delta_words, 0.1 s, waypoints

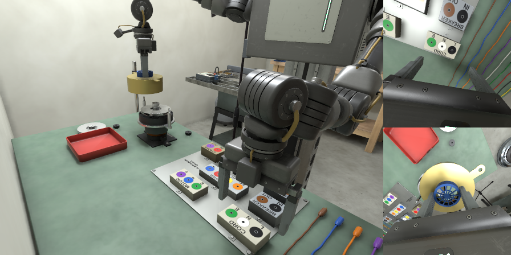R -171 153 856, 0 100 -1, -26 1 97, 58. L 118 294 317, 0 100 0, 74 0 -67, 110. Base. Camera 1253, 1 40 92, 100 -3 0

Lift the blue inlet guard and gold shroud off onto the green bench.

R left 32 down 2 away 59 tipaway 0 close 5 L up 1 away 1 tipaway 0 B500500500
